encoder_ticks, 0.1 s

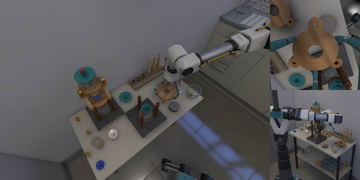R joints 54 83 -73 121 76 -76 -56, 419 -444 144, 0 0 -100, -10 99 0, 109, tips 0 -59 199, 53 31 200, -53 31 200. Torso joints 422. Base. Camera 395 33 835, 26 -50 -83, -92 -40 -4
2659,2992,1221,3427,2911,1183,1406,109,0,-59,199,53,31,200,-53,31,200,422,0,0,2048

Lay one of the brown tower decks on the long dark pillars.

2751,2917,1237,3380,2956,1082,1434,94,0,-40,199,28,16,198,-29,17,199,423,0,0,2048
